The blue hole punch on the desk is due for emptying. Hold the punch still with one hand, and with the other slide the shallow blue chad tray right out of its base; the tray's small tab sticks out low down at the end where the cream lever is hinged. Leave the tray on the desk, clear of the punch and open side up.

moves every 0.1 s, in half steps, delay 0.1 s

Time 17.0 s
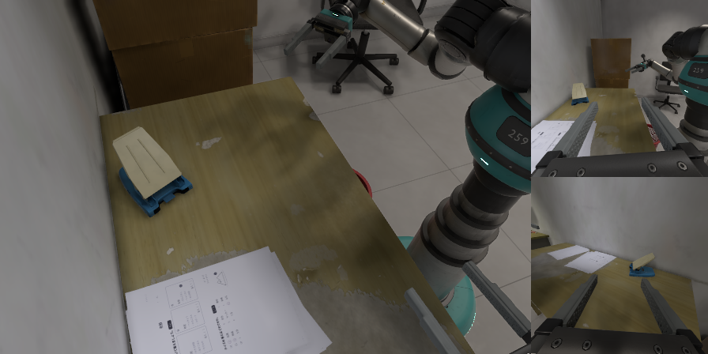C551 R523624439439525425423505564080e616633454 L559615303463508593592491538080e641630275

hold
R493504497
R485510491503500499500
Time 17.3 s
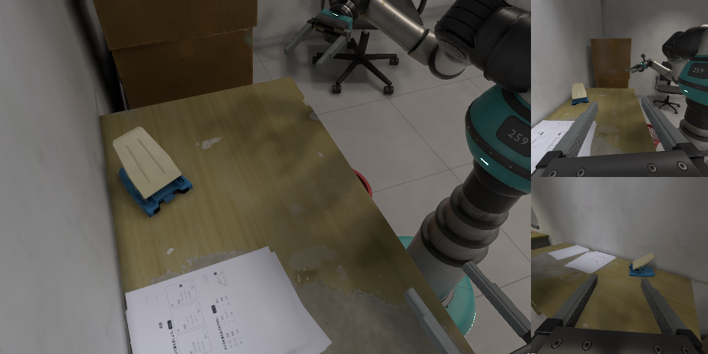C551 R523624439439525425423505564080e616633454 L559615303463508593592491538080e641630275

R465520479504502497500
R446534468505502498500
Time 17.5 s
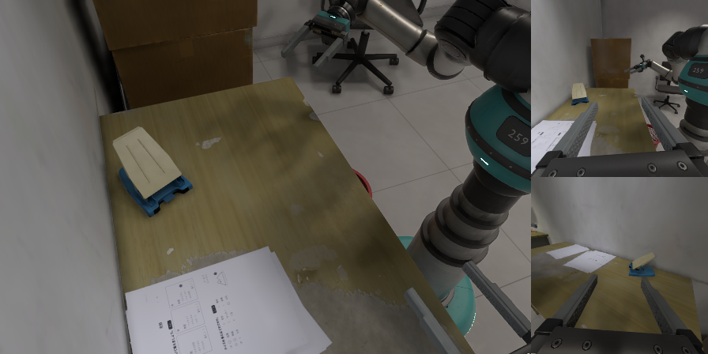C551 R520626437439526426424504564080e615634454 L559615303463508593592492538080e641630275

R431544459506502496500
R423548457507504494500
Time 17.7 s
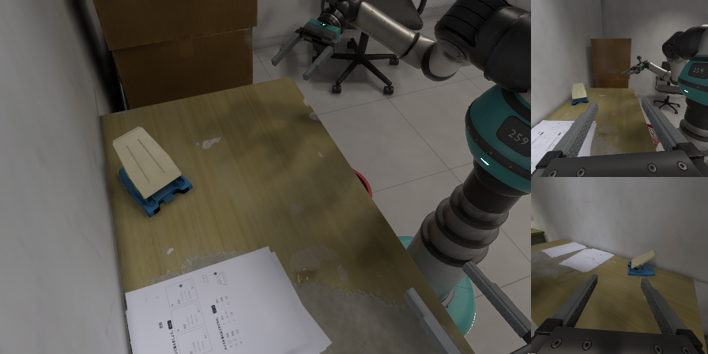C551 R512631432439529427424504565080e609636454 L559615303463508593592491538080e641630275

R420550454509504495500
R418550453509504495500
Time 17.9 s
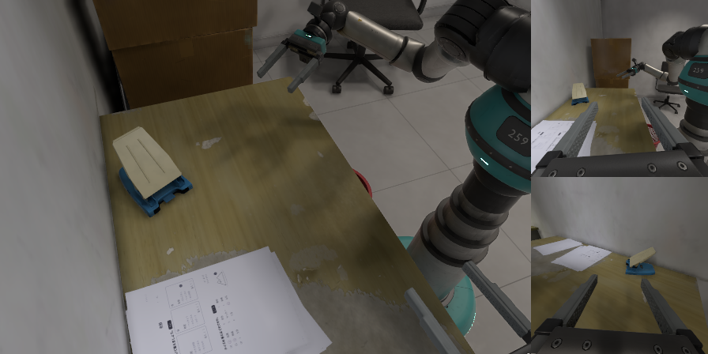C551 R503637427438532428425503566080e603637454 L559615303463508593592492538080e641630275

R418552453507504494500
R420552454509504495500
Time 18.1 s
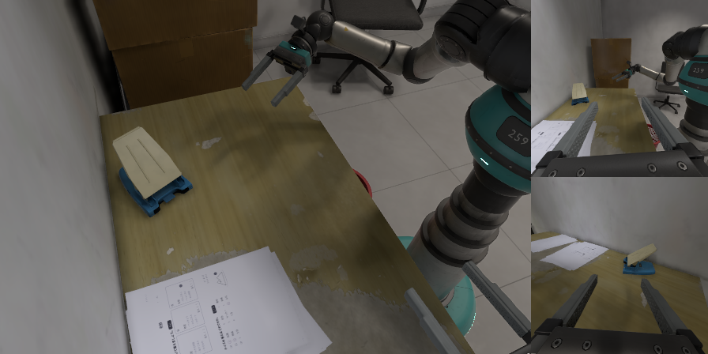C551 R496641423438535430426503567080e600637455 L559615303463508593592491538080e641630275

R418552453509504495500
R418550453507504494500
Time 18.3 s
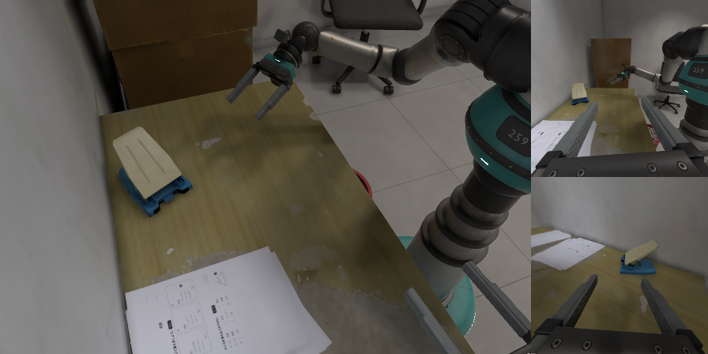C551 R487646418438538431426502568080e593638454 L559615303463508593592492538080e641630275

R418550453507504494500
R420550454509504495500
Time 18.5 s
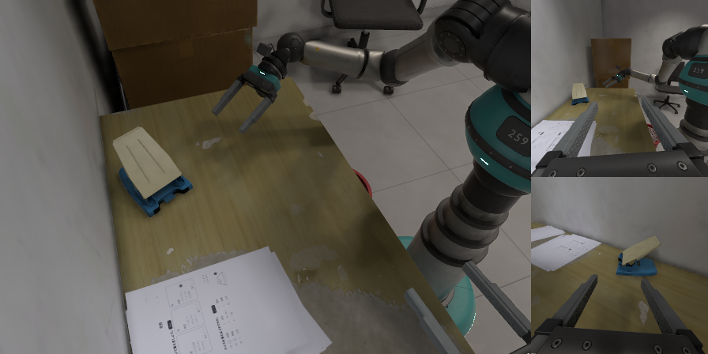C551 R479652413438541433427502569080e585639453 L559615303463508593592491538080e641630275

R429546458508504497500
R439540465506504496500e442504468
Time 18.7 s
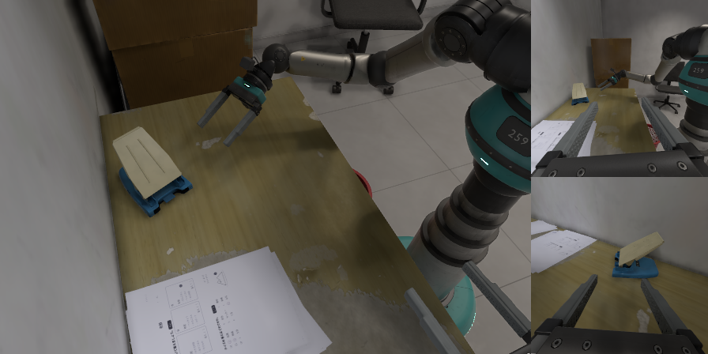C551 R468658407438545436428500570080e573639450 L559615303463508593592491538080e641630275

R456528475
R477514487
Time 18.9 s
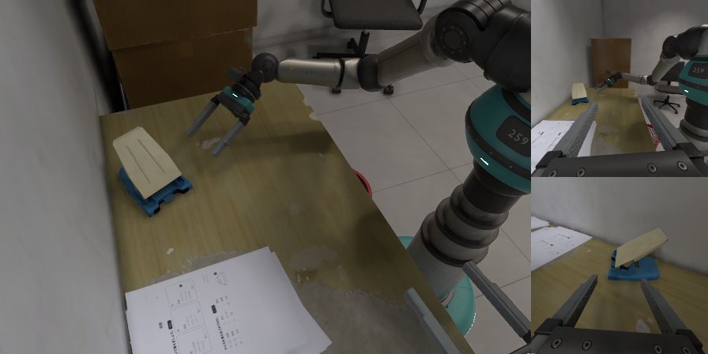C551 R463662404438546437429500570080e568639446 L559615303463508593592491538080e641630275

R491506496
R496502498501500498500
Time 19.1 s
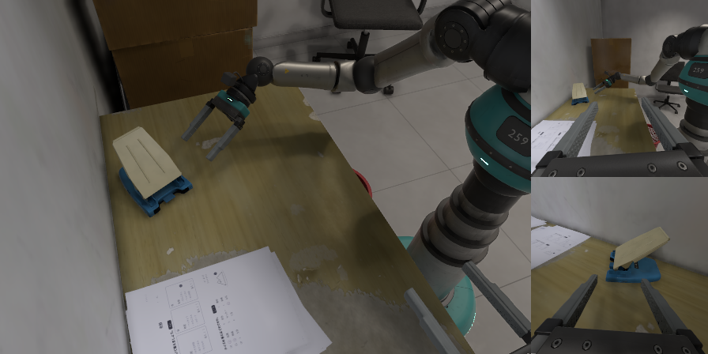C551 R462662404438546437429500570080e567639446 L559615303463508593592491538080e641630275

hold
hold
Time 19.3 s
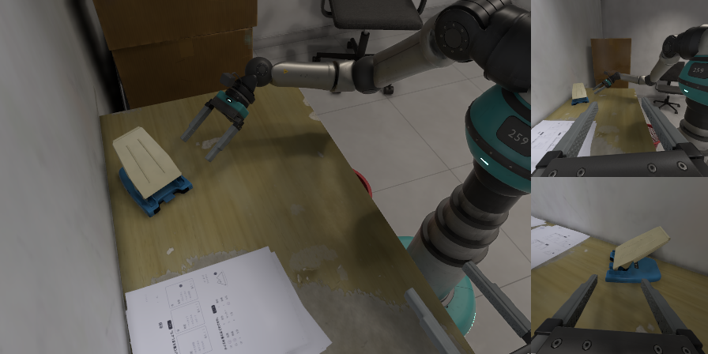C551 R462662404438547437429500570080e567639446 L559615303463508593592491538080e641630275

R500502500
R493510492
R480520482
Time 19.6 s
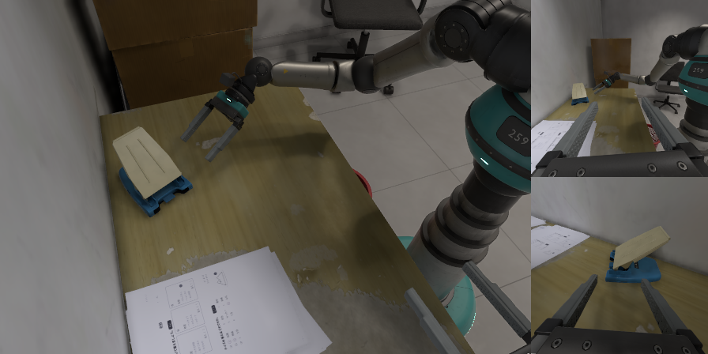C551 R462663404438547437429500570080e566639446 L559615303463508593592491538080e641630275

R461532466
R449542454
